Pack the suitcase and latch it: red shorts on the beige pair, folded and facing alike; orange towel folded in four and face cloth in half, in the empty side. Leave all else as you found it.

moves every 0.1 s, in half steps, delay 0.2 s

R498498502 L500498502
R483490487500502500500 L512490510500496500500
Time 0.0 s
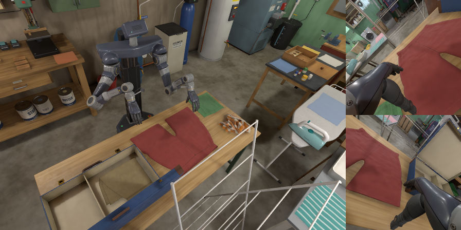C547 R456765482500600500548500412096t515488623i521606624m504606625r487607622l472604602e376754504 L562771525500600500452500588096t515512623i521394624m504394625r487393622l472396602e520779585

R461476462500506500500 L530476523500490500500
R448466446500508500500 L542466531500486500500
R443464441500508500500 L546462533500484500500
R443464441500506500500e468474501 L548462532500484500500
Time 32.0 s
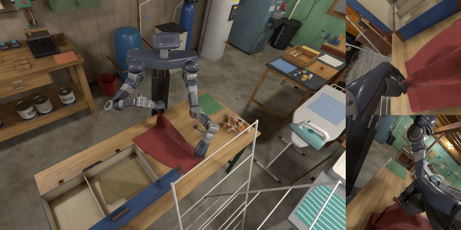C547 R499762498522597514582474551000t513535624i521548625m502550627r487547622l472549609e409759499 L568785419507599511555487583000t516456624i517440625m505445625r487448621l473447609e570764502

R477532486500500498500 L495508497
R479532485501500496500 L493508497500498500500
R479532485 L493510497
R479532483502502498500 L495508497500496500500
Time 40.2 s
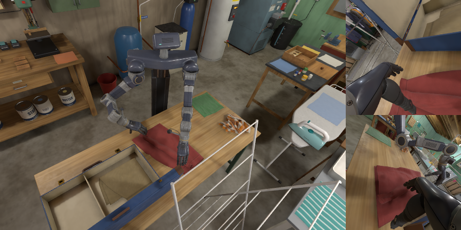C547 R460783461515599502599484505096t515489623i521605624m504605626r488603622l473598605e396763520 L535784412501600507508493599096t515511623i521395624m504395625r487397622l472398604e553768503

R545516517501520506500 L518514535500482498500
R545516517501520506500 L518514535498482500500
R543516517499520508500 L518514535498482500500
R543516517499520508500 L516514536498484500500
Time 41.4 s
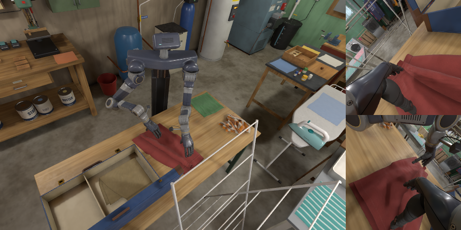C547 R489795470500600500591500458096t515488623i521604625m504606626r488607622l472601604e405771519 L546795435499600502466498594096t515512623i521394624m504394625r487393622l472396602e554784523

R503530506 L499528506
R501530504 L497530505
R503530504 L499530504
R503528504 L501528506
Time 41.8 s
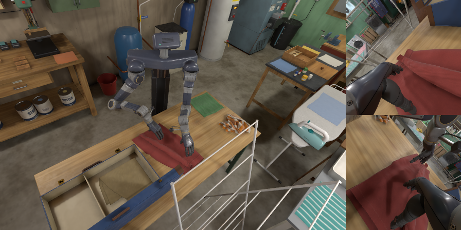C547 R492801472498600501588502453096t515488623i521604625m504606626r488607622l472601604e408774521 L547800438499600502462498593096t515512623i521394624m504394625r487393622l472396602e554786529

R503516504 L501516504
hold
hold
R493500495 L491500495
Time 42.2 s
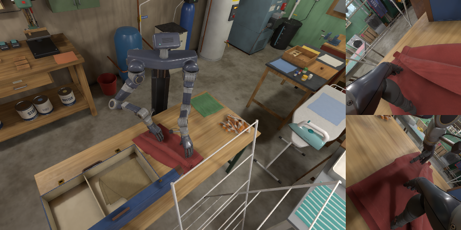C547 R493806472498600501588502453096t515488623i521604625m504606626r488607622l472601604e408776524 L547806439499600502462498593096t515512623i521394624m504394625r487393622l472396602e554787532

R488500490 L482500487
R484498489 L477498482
R484498489 L477496482
R484498489 L479498483
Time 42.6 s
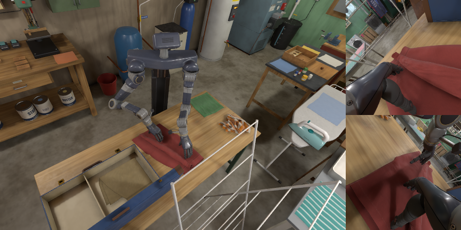C547 R492806471498600501588502453096t515488623i521604625m504606625r488607622l472601604e408775524 L545806437499600502462498593096t515512623i521394624m504394625r487393622l472396602e553787530

R486500490 L479498483
R486500490 L479498483
R486498490 L479498483
R484498489 L479500483
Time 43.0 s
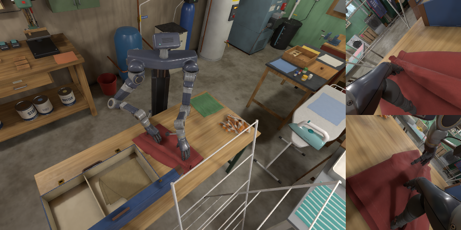C547 R488806468498600501588502453096t515488623i521604625m504606625r488607622l472601604e406774524 L540806433499600502462498593096t515512623i521394624m504394625r487393622l472396602e552785526

R484500489 L479498483
R486500490 L479498483
R486498490 L479498483
R484498491 L479500483
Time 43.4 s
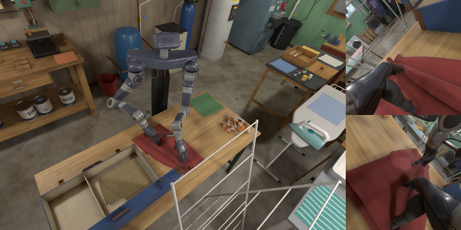C547 R485806465498600501588502453096t515488623i521604625m504606625r488607622l472601604e405773524 L535806429499600502462498593096t515512623i521394624m504394625r487393622l472396602e550783522

R484500489 L479498483
R486500488 L479498483
R488498490 L479498483
R493498495
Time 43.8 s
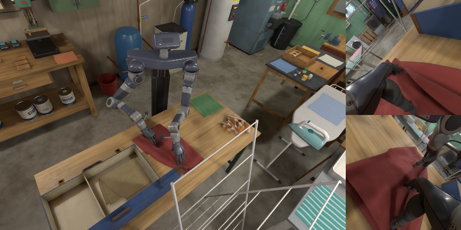C547 R481806463498600501588502453096t515488623i521604625m504606625r488607622l472601604e404772524 L530806425500600502462498593096t515512623i521394624m504394625r487393622l472396602e548780518

R498500500 L498498498
hold
hold
hold
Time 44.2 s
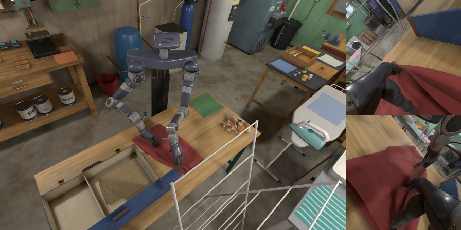C547 R479806461498600501588502453096t515488623i521604625m504606625r488607622l472601604e403772524 L527806422500600502462498593096t515512623i521394624m504394625r487393622l472396602e547778515

hold
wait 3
R496500499 L493500495
R489500496e491492497 L484500489
R486500492 L479498485
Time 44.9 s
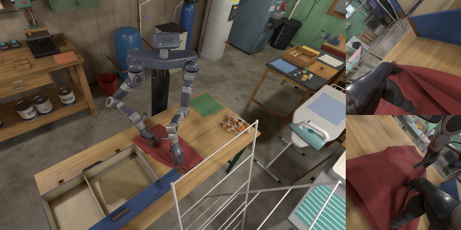C547 R479806461498600501588502453096t515488623i521604625m504606625r488607622l472601604e403772524 L527806422499600502462498593096t515512623i521394624m504394625r487393622l472396602e547778515

R486500490 L479496483
R486498492r499499500 L479498483
R486498492 L481498485
R486498492 L481498485
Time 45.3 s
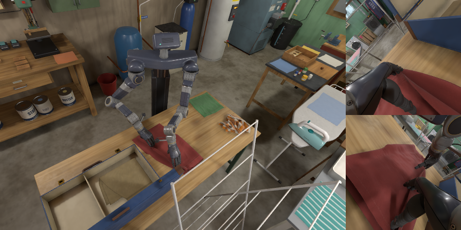C547 R476806459498600501589502453096t515488623i521604625m504606625r488607622l472601604e402771524 L523806418500600502462498593096t515512623i521394624m504394625r487393622l472396602e545775512

R486500492r500499500 L481498485
R486500492 L481498485
R486498492r501500500 L481498485
R487498494 L481498485
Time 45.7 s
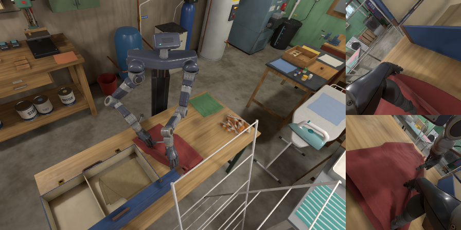C547 R473806457498600501589502453096t515488623i521604625m504606625r487607621l472601604e401770524 L519806415500600502462498593096t515512623i521394624m504394625r487393622l472396602e542772509

R487500494 L481498485
R488500492 L481498485
R488498492 L481498485
R489500494 L481498485
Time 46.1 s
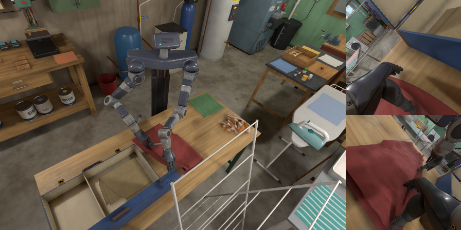C547 R470806455498600501588502453096t515488623i521604625m504607625r488607621l472601604e400769524 L514806411500600502462498593096t515512623i521394624m504394625r487393622l472396602e539768505

R487500494 L481498485
R486498492 L481498485
R487494494 L483494487
R486476502 L491476497
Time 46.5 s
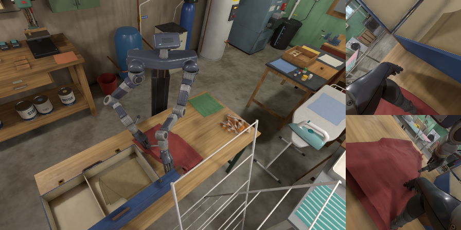C547 R467806453498600501588502453096t515488623i521604625m504607625r488607621l472601604e400769524 L509806407500600502462498593096t515512623i521394624m504394625r487393622l472396602e536762502

R482458511 L501456508
R482448515500500498500e480480503 L506446513498500500500
R482446515e480478501 L506446513
R484446515e482480501 L504448513
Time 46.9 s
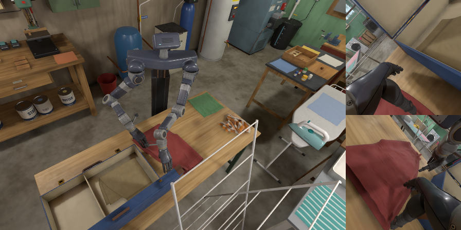C547 R463800454498600501588502453096t515488623i521604625m504607625r488607621l472601604e398767525 L507800406500600501462498593096t515512623i521394624m504394625r487393622l472396602e534759500

R482448513e484480499 L504448511500500498500
R482448513500500498500e484480501 L504448511
R484452513 L504452511498500500500
R491470510 L503468508
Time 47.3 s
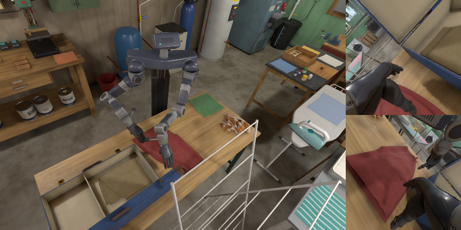C547 R459789456499600501588501453096t515488623i521604625m504607625r488607621l472601604e393762525 L508789408500600501462499593096t515512623i521394624m504394625r487393622l472396602e534759500

R499488506
L502498502
hold
hold
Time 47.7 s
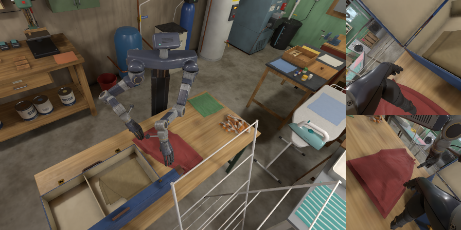C547 R457784458500600500588500453096t515488623i521604625m504607625r488607621l472601604e391760526 L508783409500600500462500593096t515512623i521394624m504394625r487393622l472396602e535759499

R502490502e500490498 L503490504e502488498
R502474502e500474498 L503474504e502472498
R502460502e500460498 L502458502e500458498
R503450504e499454496 L500448502e499450496
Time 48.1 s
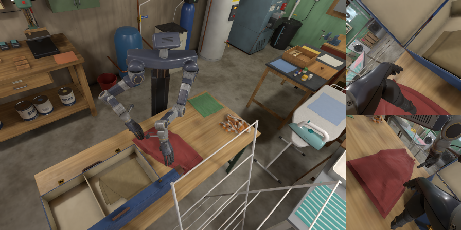C547 R457782458500600501588500453096t515488623i521604625m504607625r488607621l472601604e391759526 L509782409500600500462500593096t515512623i521394624m504394625r487393622l472396602e535758499

R503444504e499452494 L501444504e499448494
R500448502e499454496 L503448504e497452496
R500456502e500458498 L502456502e498454498
R502462502e502460500 L502462502e500456498
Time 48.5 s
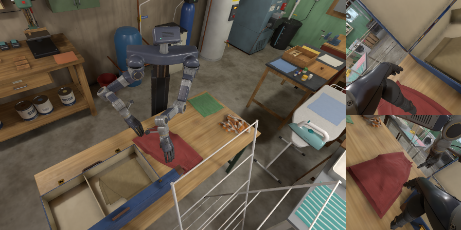C547 R457771458500600500588500453096t515488623i521604625m504607625r488607621l472601604e391749525 L508771409500600500462500593096t515512623i521394624m504394625r487393622l472396602e535748499

R502472502e503464504 L503472504e500460502
R500486502 L503486504
L500496502500500500500
R502498502
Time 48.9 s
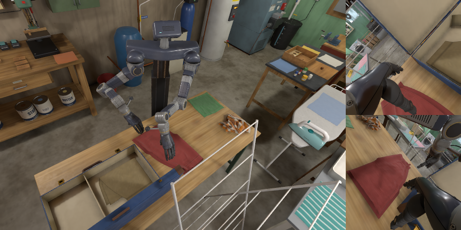C547 R457764457500600501588500453096t515488623i521604625m504607625r488607621l472601604e391740526 L509764409500600500462500593096t515512623i521394624m504394625r487393622l472396602e535739499

R502496502
hold
R505498503t500507502i500497501m500496500r500496500l500496502 L505498507t500497501i500503501m500503500r500504500l500502501
R531504505498506500500t500516502i500488501m500488500r500488500l500489505 L529504526500504500500t500489501i500511501m500512500r500512500l500509504
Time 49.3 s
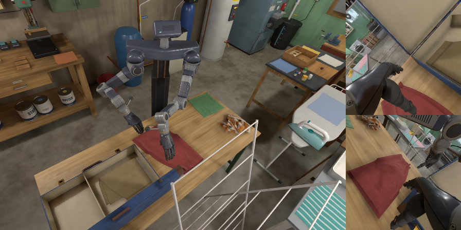C547 R457764457500600501588500453096t515488623i521604625m504607625r488607621l472601604e391740526 L508764409500600500462500593096t515512623i521394624m504394625r487393622l472396602e535739499

R562510506498512500500t500515501r500488500 L556512545500510500500t500489501i500511501l500508504
R576514505500514500500t500510500i500490500m500489500r500488500l500495502 L571516557500512500500t500488500i500512500m500512500r500511500
R578514505500514500500t500499500i500502500m500499500r500495500l500501499 L571514559500512500500t500497500i500501500m500501500l500504502
R576514507500514500500t501512500i500494500m500494500r500494500l500499500 L569516559500512500500t500484501i500508501m500505500r500507500l500506503
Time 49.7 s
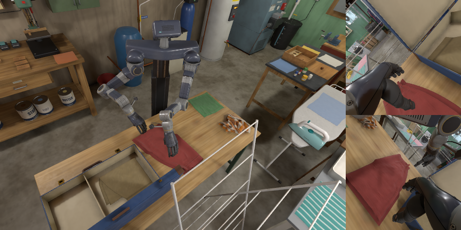C547 R465766458500600500586500448076t515503625i521592626m504596625r488595621l473591609e393741524 L516765415500600500467500594082t515502624i521405626m504405625r487404622l472404606e539745503

R574516506498514500500t500503500i500498500e530510460 L569516557500514500500t500495500i500504500m500505500
R574516506498514500500t500500499i500499499e533508458 L569516557502514500500t500484500i500508500m500505500
R574514506500514500500t500496499i500499499m500497500l499503499 L569514557502512500500t500503499i500498499
R576514505500514500500t500510500i500497500m500497500 L569514557500512500500i500499500m500501500
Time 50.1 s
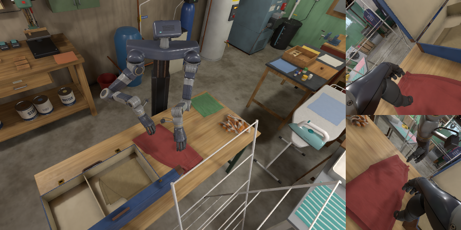C547 R482769458500600500580500439065t515509625i521589626m504589625r488588621l473586610e400744516 L531769428500600499476501597064t515491625i521413626m504411625r487411622l472410609e548758515

R576514505498514500500t500501500i500499500m500499500 L569516557500512500500
R574514508498516500500t500499500i500499500 L569516559500512500500
R574516506500516500500 L567516560502512500500
R574516506500514498500 L567516558502512500500
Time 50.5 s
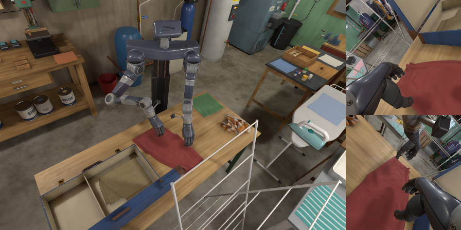C547 R498773459499600500572500431062t515511625i521588626m504587625r488588621l473587610e410747506 L546773440500600499486501599066t515493624i521412626m504412625r487412622l472412609e555766527

R574514504498514498500e559502464 L566516556500512500500
R574514506498514500500t500499500 L567516558500514500500
R572514506500514500500 L567516558500514500500
R572516506500514500500 L567514558500512500500
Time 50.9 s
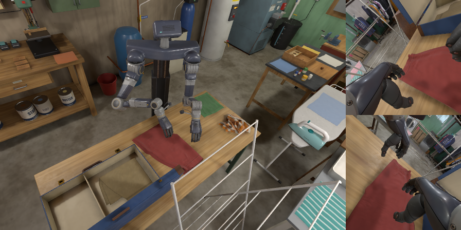C547 R515776460500600500564500423065t515507625i521587625m504587625r488588621l473587610e423749498 L561776453500600499495501600067t515494624i521412626m504412625r487412622l472412609e558770540

R574516506500514500500 L567514558502512500500
R574514504498514498500e571490478 L567516558502512500500
R570514504498514498500e568486480 L564516554500512500500
R543508505e545492490 L541510536500508500500
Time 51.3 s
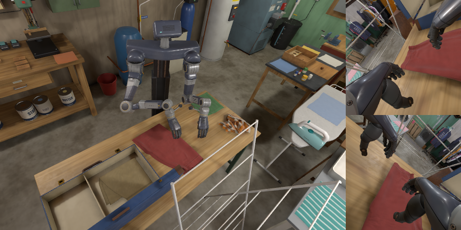C547 R531780461499600500556501417066t515506625i521587625m504587625r488588621l473587610e439749492 L576780465500600500505500600067t515494624i521412626m504412625r487412622l472412609e558772549

R515502504500504500500 L513502514
hold
hold
hold
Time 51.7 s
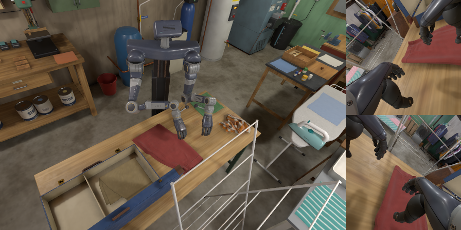C547 R539782461499600500550500414066t515506625i521587625m504587625r488588621l473587610e449747489 L584782471499600500510500600067t515494624i521412626m504412625r487412622l472412609e557772552

hold
R496498503
hold
R496498501
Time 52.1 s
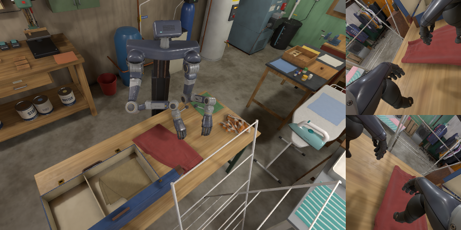C547 R539782461499600500550500414066t515506625i521587625m504587625r488588621l473587610e449747489 L583782471500600500509500600067t515494624i521412626m504412625r487412622l472412609e557772552

hold
hold
hold
B500498501
B502493505
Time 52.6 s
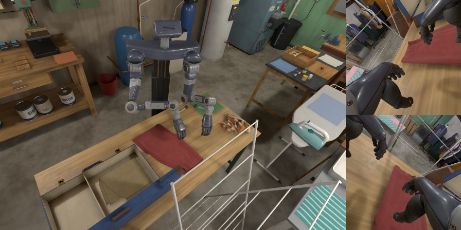C547 R539782461499600500551500414066t515506625i521587625m504587625r488588621l473587610e448747490 L583782471500600500509500600067t515494624i521412626m504412625r487412622l472412609e557772552

B504484511
B506475517
B507466523
B509459528
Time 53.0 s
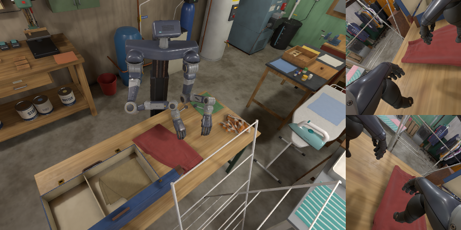C547 R538782460499600500553500415066t515506625i521587625m504587625r488588621l473587610e447747487 L582782471499600500507500600067t515494624i521412626m504412625r487412622l472412609e554772552

B512452533
B514447537
B515442540
B515438543
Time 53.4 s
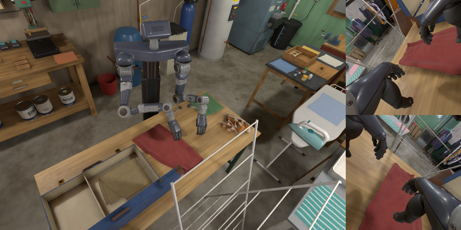C547 R529781457499600500560500420066t515506625i521587625m504587625r488588621l473587610e437747477 L572782472500600500498500600067t515494624i521412626m504412625r487412622l472412609e539772550

B516435545
B517434546
B517434546
B517435545
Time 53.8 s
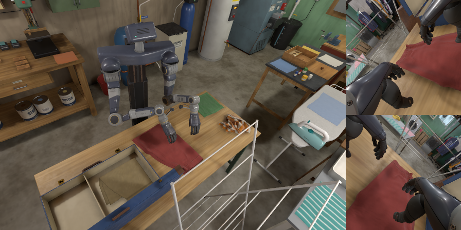C547 R519782451499600500569500427066t515506625i521587625m504587625r488588621l473587610e424747459 L560782471500600500486500599067t515494624i521412626m504412625r487412622l472412609e516772544

B516437544
B515440542
B514444539
B513449535
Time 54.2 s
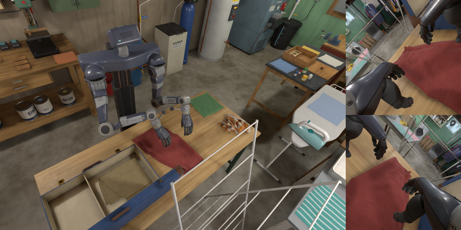C547 R508782443499600500578500438066t515506625i521587625m504587625r488588621l473587610e414747438 L546782469500600500473500596067t515494624i521412626m504412625r487412622l472412609e492772535

B511455531
B509463526
B507471520
B505479514
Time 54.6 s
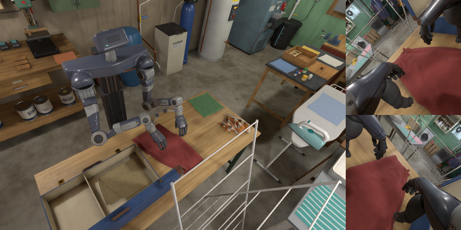C547 R500781436500600500585500447066t515506625i521587625m504587625r488588621l473587610e407747420 L535781465500600500462500593067t515494624i521412626m504412625r487412622l472412609e475772526

B502488509
hold
hold
hold
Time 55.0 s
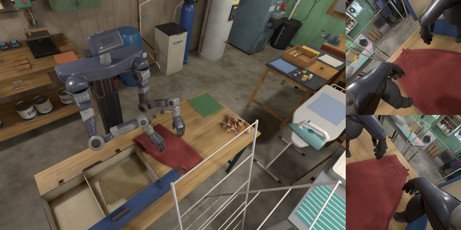C547 R497782432500600500587500451066t515506625i521587625m504587625r488588621l473587610e405747412 L531782464500600500458500591067t515494624i521412626m504412625r487412622l472412609e467772521

hold
hold
hold
hold
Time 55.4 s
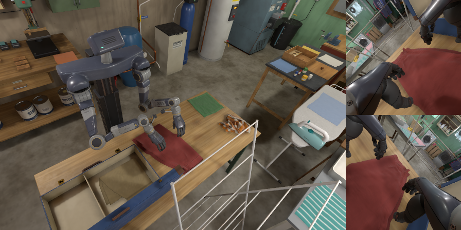C547 R498782433499600499587500451066t515506625i521587625m504587625r488588621l473587610e405747413 L531782464500600500458500591067t515494624i521412626m504412625r487412622l472412609e467772521

hold
R499526504 L498526500
R501554504 L498554500
R501564504 L496564501500502500500
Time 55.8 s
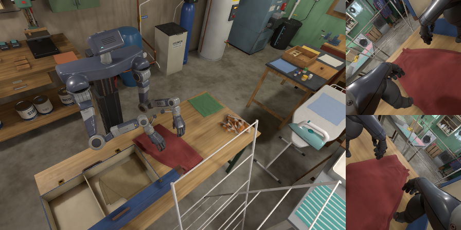C547 R498782433500600499587500451066t515506625i521587625m504587625r488588621l473587610e405747412 L531782464500600500458500591067t515494624i521412626m504412625r487412622l472412609e467772521

R501562504 L496562501
R499562506e490516514 L496562501
R499560506502502498500e492514512 L496558501
R498546502 L498544500
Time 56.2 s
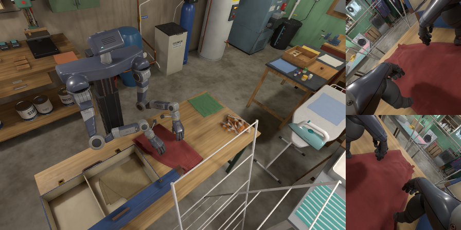C547 R498796434499600500587501451066t515506625i521587625m504587625r488588621l473587610e403752416 L531796464499600500459500591067t515494624i521412626m504412625r487412622l472412609e462773525

R498530502 L498528500
R498520500 L498522500
R498520500 L498520500
R498512500 L498510500
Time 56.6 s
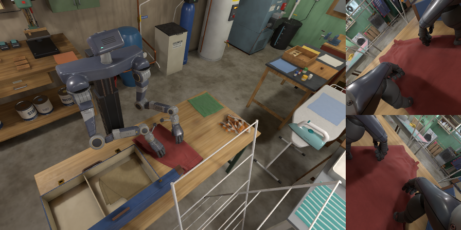C547 R499805434500600500587500450066t515506625i521587625m504587625r488588621l473587610e401754418 L531805464500600500459500591067t515494624i521412626m504412625r487412622l472412609e459773527

hold
hold
Rt500504500i501496500m500496500r500496500l499500499 Lt500495500i500502499m500504500r500504500l500502500
Ri500495500m500495500r500495500l499499499 Lt500494500i500503499m500505500r500505500l500503500
Rt500505500r500495500 Li500504500l500502500
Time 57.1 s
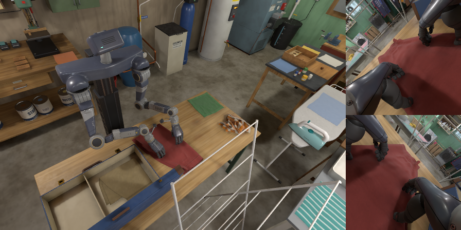C547 R499807434501600500587500450066t515506625i521587625m504587625r488588621l473587610e401755419 L531807464500600499459501591067t515494624i521412626m504413625r487412622l472412609e458773528

Rt500505500i500495500m500495500r500495500 Lt500494500i500506500m500505500r500505500l500499499
Ri500495500m500495500r500495500 Li500506500m500505500r500505500l499497498
Rt500505500i500495500m500495500r499495500 Lt500495500i500505500m500505500r500505500l499496498
Rt500505500i500495500m500495500r499495500l499508498 Lt500495500i500505500m500505500r500505500l499492498
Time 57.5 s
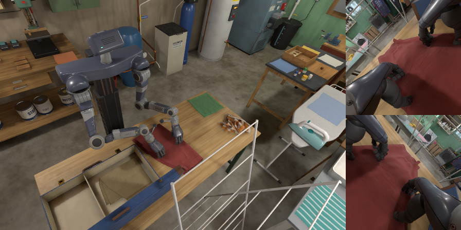C547 R499807434501600500587500450060t515508624i521583625m504584625r488582621l473583611e401755419 L531807464500600499459501591059t515490624i521416625m504416625r487417622l473418611e458773528

Rt500505500i500495500m500495500r500495500 Li500505500m500505500r500505500
Rt500505500i500495500m500495500r500495500 Lt500495500i500505500m500505500r500505500
Rt500505500i500495500m500495500r500495500 Li500505500m500505500r500506500l500497499
Rt500505500i500495500m500495500r500495500 Lt500496500i500505500m500505500r500506500
